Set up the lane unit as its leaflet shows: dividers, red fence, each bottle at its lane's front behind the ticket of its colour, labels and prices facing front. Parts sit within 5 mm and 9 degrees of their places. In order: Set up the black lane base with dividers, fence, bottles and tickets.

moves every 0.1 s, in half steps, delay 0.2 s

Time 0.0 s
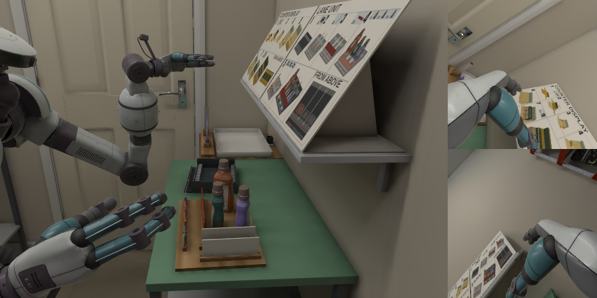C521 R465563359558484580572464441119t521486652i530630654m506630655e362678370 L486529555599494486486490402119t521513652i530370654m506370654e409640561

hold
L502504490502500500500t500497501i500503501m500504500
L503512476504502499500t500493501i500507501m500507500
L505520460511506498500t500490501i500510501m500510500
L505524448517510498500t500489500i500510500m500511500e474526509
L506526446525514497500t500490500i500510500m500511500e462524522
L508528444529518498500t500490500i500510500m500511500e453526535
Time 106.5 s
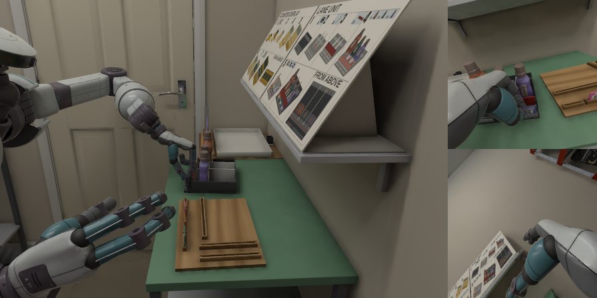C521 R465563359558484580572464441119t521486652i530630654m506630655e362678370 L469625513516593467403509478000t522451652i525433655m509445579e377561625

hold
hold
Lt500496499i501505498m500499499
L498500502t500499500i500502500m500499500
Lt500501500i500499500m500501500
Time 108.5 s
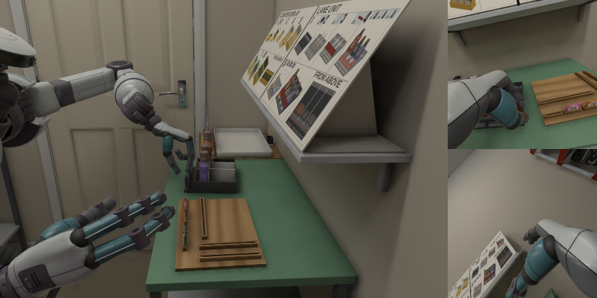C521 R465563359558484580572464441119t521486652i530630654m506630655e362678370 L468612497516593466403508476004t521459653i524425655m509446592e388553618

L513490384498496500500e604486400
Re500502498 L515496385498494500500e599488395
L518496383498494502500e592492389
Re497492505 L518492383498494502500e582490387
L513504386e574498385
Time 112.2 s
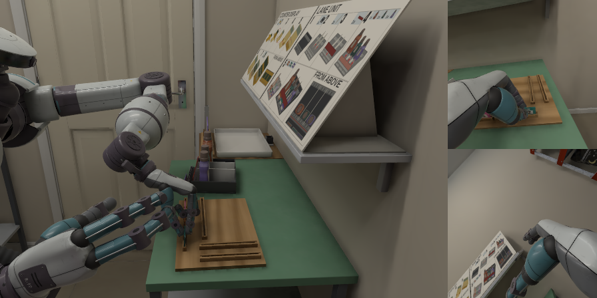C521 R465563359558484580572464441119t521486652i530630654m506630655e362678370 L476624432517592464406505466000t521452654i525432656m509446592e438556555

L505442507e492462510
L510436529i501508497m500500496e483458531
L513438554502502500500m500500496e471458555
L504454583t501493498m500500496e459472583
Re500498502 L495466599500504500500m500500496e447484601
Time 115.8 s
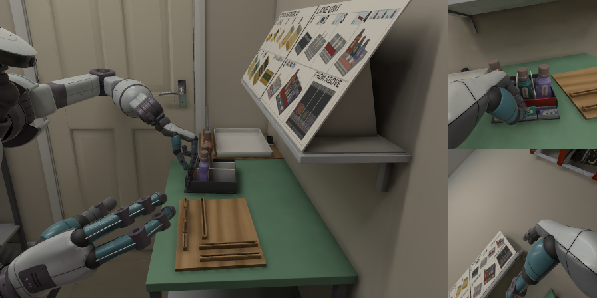C521 R465563359558484580572464441119t521486652i530630654m506630655e362678370 L469622528514592463403506477000t521450653i525433655m509445579e362563631

L500512500
L500508498500502500500
L500506500
hold
hold
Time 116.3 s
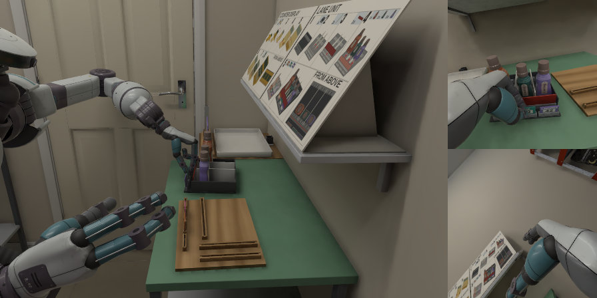C521 R465563359558484580572464441119t521486652i530630654m506630655e362678370 L469625528514592463403506478000t521450653i525433655m509445579e362563631

hold
Lt501494498i501506498m500499500
L498500500t500498499i500502499m500499500
Lt500501500i500499500m500501500
L498500500m500501500
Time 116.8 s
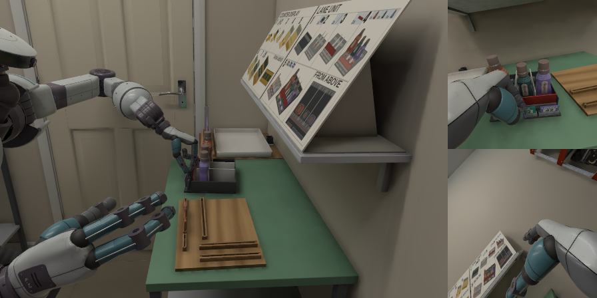C521 R465563359558484580572464441119t521486652i530630654m506630655e362678370 L469625528514592463403506478000t521450653i525433655m509444579e362564631

Lt500501500i500499500
Lt500501500
Lt500503500i499497500
hold
Li500498500m500500501
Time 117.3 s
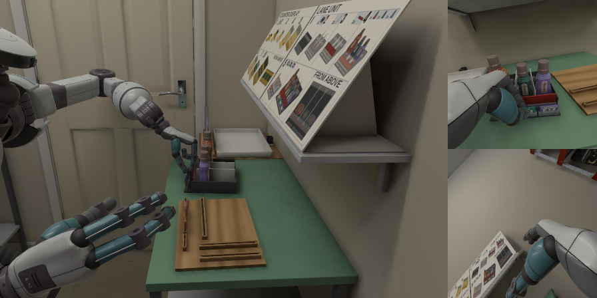C521 R465563359558484580572464441119t521486652i530630654m506630655e362678370 L469625528514592463403506478000t521453653i525431655m509445579e362564631

Li500499500m500500505
Lt501501500i500499500
L498494500t500503500i499497500m500501509
L496478501t500504500i499496500m500500506
L495460495m500499505
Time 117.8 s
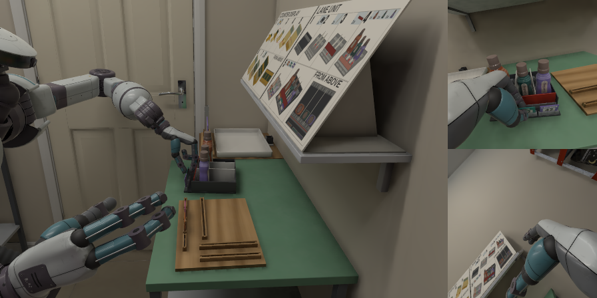C521 R465563359558484580572464441119t521486652i530630654m506630655e362678370 L469625528514592463403506478000t521455653i524428655m509445583e362564631

L495446476m500500503
L495446450500498500500m500500503e538470486
L497456420500496500500e569470474
L500470398500496502500m499500502e597474460
L501482385500496502500e612478449
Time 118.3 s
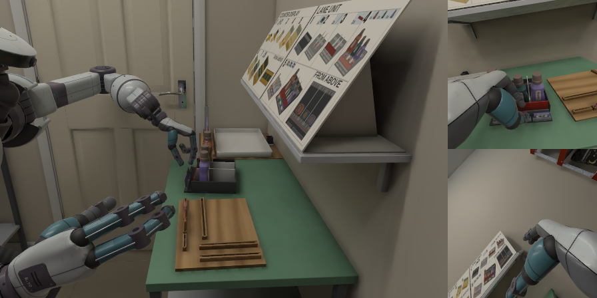C521 R465563360558484580572464441119t521486652i530630654m506630655e362678370 L468614522515591463403507477003t521459653i524425655m509446591e364560630

L505484384500494500500m500500501e618478436
L509488385502494500500e620480428
L511494384502496502500e618480419
L513496384500496502500e615484406
L515496385500494500500e610488401
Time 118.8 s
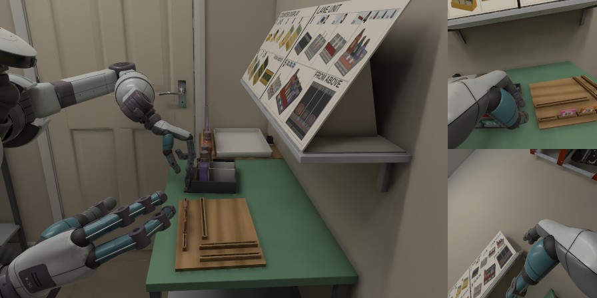C521 R465563359558484580572464441119t521486652i530630654m506630655e362678370 L469610493516592463404506473003t521459653i524424655m509446593e391554616

L515500385500494500500e602490398
L517500385500494500500e593486395
Re500500500 L514508388e585496392
L512516398500496500500e573508401
L509532420500496500500e557520418
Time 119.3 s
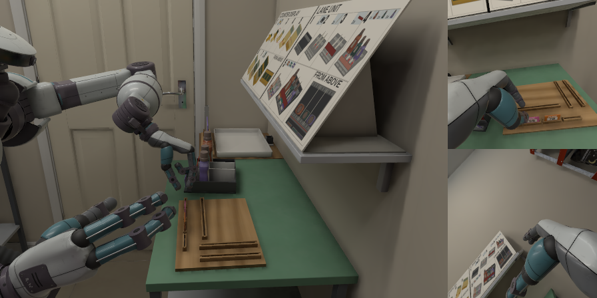C521 R465563359558484580572464441119t521486652i530630654m506630655e361677370 L472609463516592464405505468003t521459653i524424655m509446593e418550591

Re500496500 L510530443e538516441
L504532472e519520469
L500524490e507514485
L498520500
L500510498
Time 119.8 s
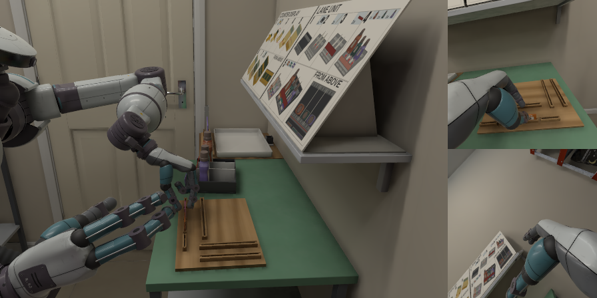C521 R465563359558484580572464441119t521486652i530630654m506630655e362677370 L474616448517592465406505466003t521459653i524424655m509446593e431553572

hold
hold
hold
hold
L502508502
L503516503500498500500
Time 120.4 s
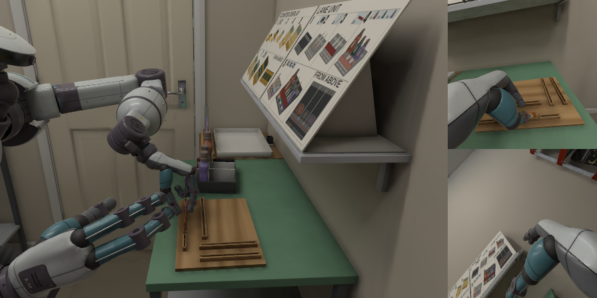C521 R465563359558484580572464441119t521486652i530630654m506630655e361677371 L474618448517592464406505466003t521459653i524424655m509446593e431555572

L502524502
L502524500
L500520500
L500514500
L500508500
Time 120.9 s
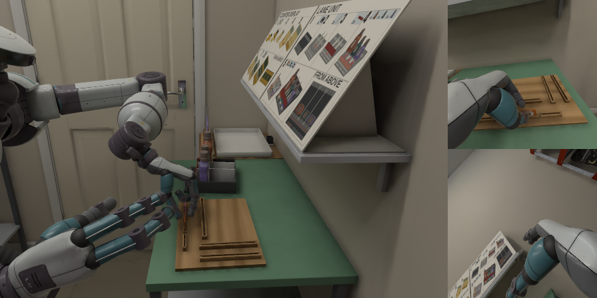C521 R465563359558484580572464441119t521486652i530630654m506630655e361677371 L475623448518592465406505466003t521459653i524424655m509446593e431558572

hold
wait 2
Lt500498500i500503500
Lt500496500i500505500
hold
Lt500496500i501505500
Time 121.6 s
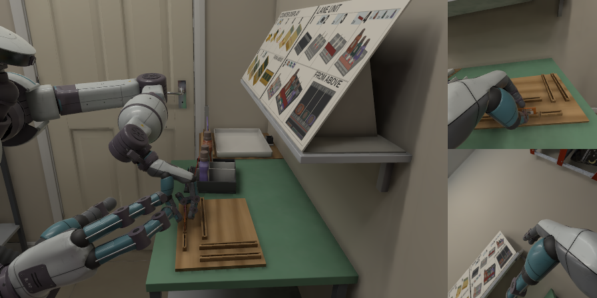C521 R465563359558484580572464441119t521486652i530630654m506630655e361677371 L475624448518592465406505466003t521458653i524425655m509446593e432560571

Lt500497500i501505500
Lt500497500i501505500
Lt500497500i500504500
Lt500501500i500502500
Lt500498499i500504498m500500499
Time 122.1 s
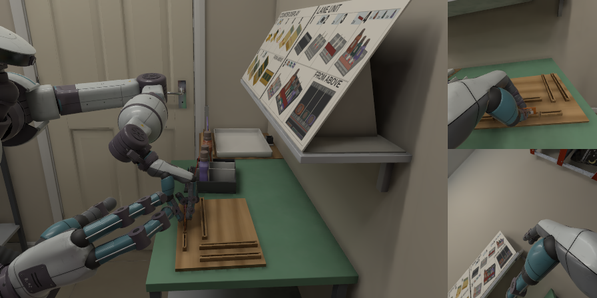C521 R465563359558484580572464441119t521486652i530630654m506630655e361677371 L475624448518592465406505466000t521453653i525432655m509446593e432560571

Lt501494498i502508497m500500496
L500494500t501491497i501506497e501488496
L500480500t501490497i501504498m500500496
L500458500t501491497i500503498m500500496
L502438502m500500496e493460505
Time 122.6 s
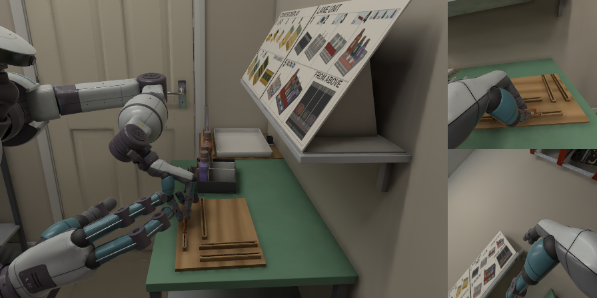C521 R465563359558484580572464441119t521486652i530630654m506630655e361677370 L475624448518592465406505466000t521454653i526437654m509446589e432559571

L502430521m500500496e482458525
L503430552500502500500e463460557
Re500502498 L498446585500504502500m500500496e442472586
L491462607500504500500e426484603
L487476616500504500500m500500496e414494610
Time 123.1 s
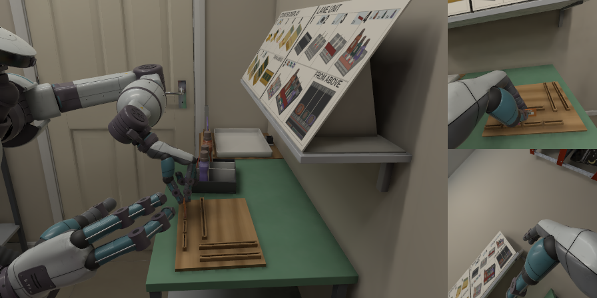C521 R465564359558484580572464441119t521486652i530630654m506630655e362678370 L475610452518592465406505466000t521454653i525437654m509446584e428550577

L484490617500504500500e409508605
Re502502498 L487490616500504500500i500502499m500499498e402508603
L489494616500504500500e395508596
L490492619500504500500e388510592
L486500620500504500500e386518581
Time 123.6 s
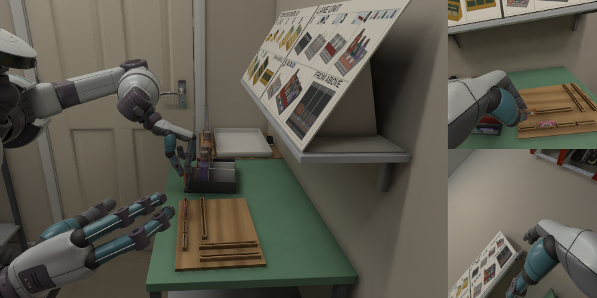C521 R465564359558484580572464441119t521486652i530630654m506630655e362678369 L472604481517592464405505469000t521454653i525437654m509445579e406549603

L490500619500504500500e383520575
L493504617500504500500e383524566
L493508617500504500500e386522555
L492512619e387522547
L495516616500504500500e393522538
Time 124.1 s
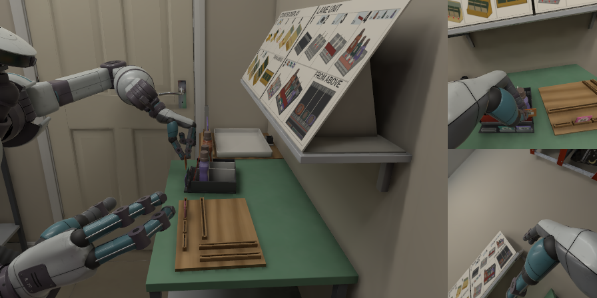C521 R465563359558484580572464441119t521486652i530630654m506630655e362678370 L470603511516592463404506473000t521454653i525437654m509445578e377553624

L496528612e401526531
L497538596500504500500
L500548574
L500548545
L501540523
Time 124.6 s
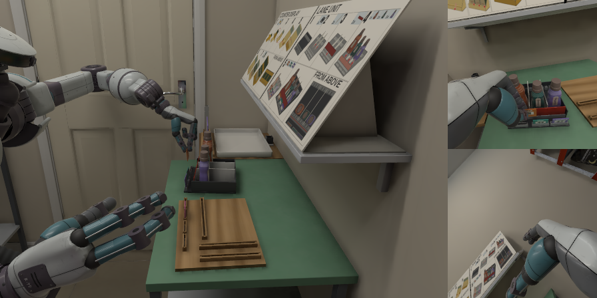C521 R465563359558484580572464441119t521486652i530630654m506630655e362678370 L469609539515592463403506476000t521454653i525437654m509445578e351560634

L500526508
L500514502
L500508500
hold
hold
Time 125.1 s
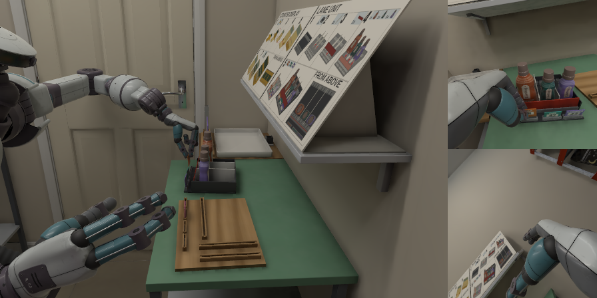C521 R465563359558484580572464441119t521486652i530630654m506630655e362678370 L469617546514592463403506477000t521454653i525437654m509445578e347563635

hold
L506508501
L510516502
L508518502
L504512501
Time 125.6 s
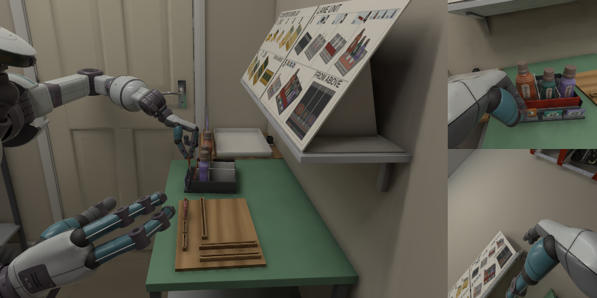C521 R465563359558484580572464441119t521486652i530630654m506630655e362678370 L469619546514592463403506476000t521454653i525437654m509445578e347564635

L502510500
L500512500
L502514500500500502500
L502514500499500504500
L502512500
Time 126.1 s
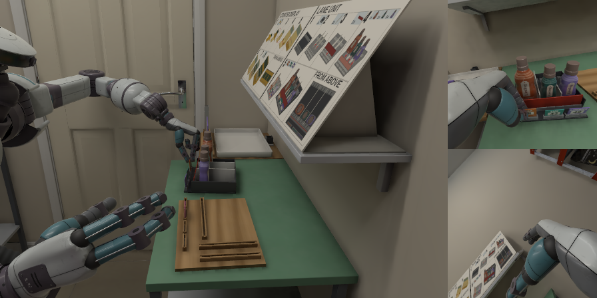C521 R465563359558484580572464441119t521486652i530630654m506630655e362678370 L470623546514592463403506477000t521454653i525437654m509445578e348565635

L500510500
L500506500t502490497
hold
hold
L498500500t501495499i500501500
Lt499500500i500499500
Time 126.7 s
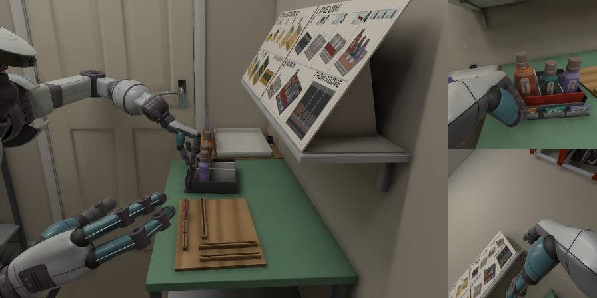C521 R465563359558484580572464441119t521486652i530630654m506630655e362678370 L471625546513592462403504476000t521454653i525437654m509445578e349565634

L498500500t500501500
L498500500t500501500
L498498500t501500500i500498501
Lt500501500i499497501e498490502
L496492499t501505499i499493501m500500501
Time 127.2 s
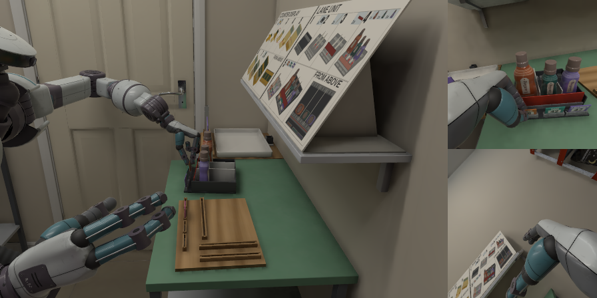C521 R465563359558484580572464441119t521486652i530630654m506630655e362678370 L470625546513592463403504476000t521456653i525437654m509445578e349565635

L498488500t500506499i498489500m500501507
L498480502t500503500i498484501m500502509
L496476501i499491500m500502509
L492474500t500498500i500500499m500500503
L488478499t500497500m500500503
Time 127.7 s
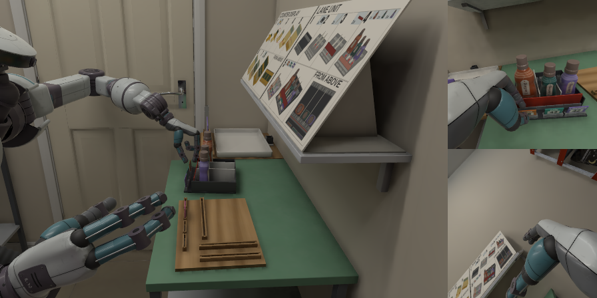C521 R465563359558484580572464441119t521486652i530630654m506630655e362678370 L470622546513592462403504476006t521461653i523424656m509446586e348564635

L490486500t500497500m500500503
Lt500497500m500500503
Li500501500m500499503
hold
L498498502t500503500i500497500
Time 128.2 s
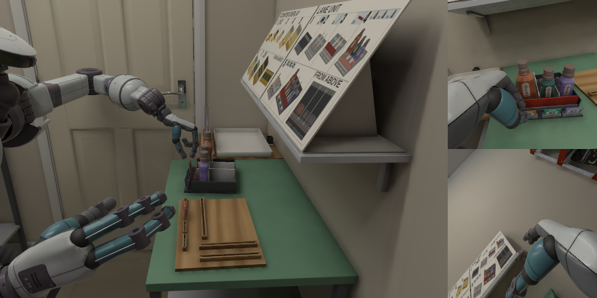C521 R465563359558484580572464441119t521486652i530630654m506630655e362678370 L468618546513592463403504476000t521457653i524427655m509447591e346563635

L487488503t500507500i499493500
L474476509t500510500i499490500
L458462513t500511500i498489500
L447452517t500511500i498489500
L436444519t500511500i498489500
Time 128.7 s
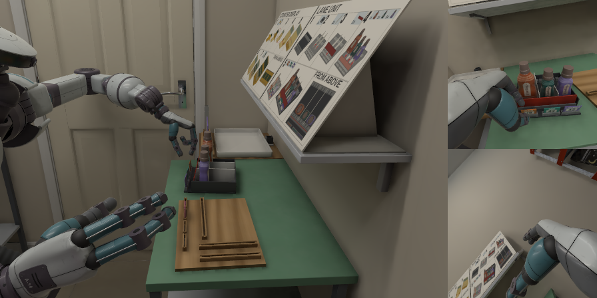C521 R465563359558484580572464441119t521486652i530630654m506630655e362678370 L464615547513592463403504476012t521465653i523419655m509446593e343563635

L432438522t500511500i499489500
L436442523t500509501i499491500
L443450518i500495500
L456462513t500503500
L469472510
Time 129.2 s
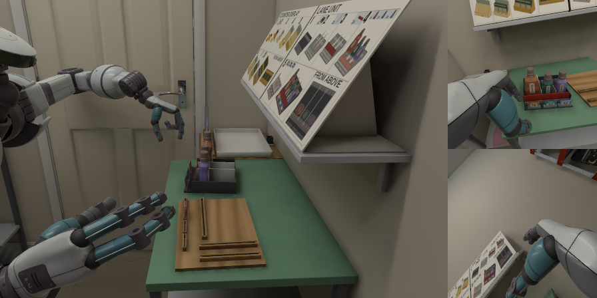C521 R465563359558484580572464441119t521486652i530630654m506630655e362678370 L448600553514592463403505476036t521481653i521403655m509446593e325563637

L485484505
hold
L500500500
hold
hold
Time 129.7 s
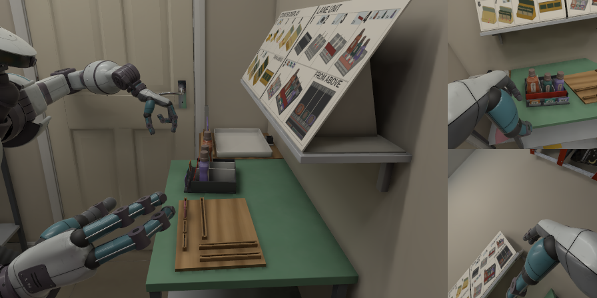C521 R465563359558484580572464441119t521486652i530630654m506630655e362678370 L443595554513592462403504476038t521482653i521402655m509446593e318564637

hold
hold
hold
hold
hold
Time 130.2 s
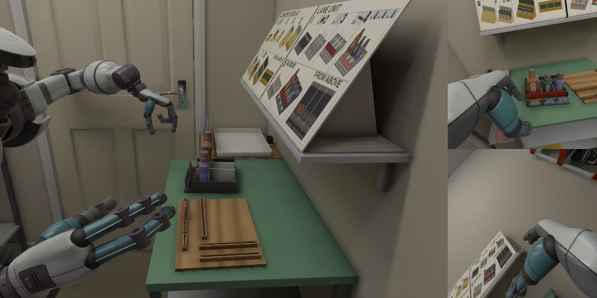C521 R465563359558484580572464441119t521486652i530630654m506630655e362678370 L443595554513592462403504477038t521482653i521402655m509446593e318564637

hold
hold
hold
hold
hold
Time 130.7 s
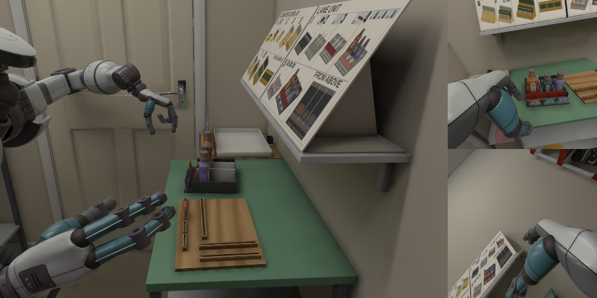C521 R465563359558484580572464441119t521486652i530630654m506630655e362678370 L443595554513592462403504477038t521482653i521402655m509446593e318564637

done
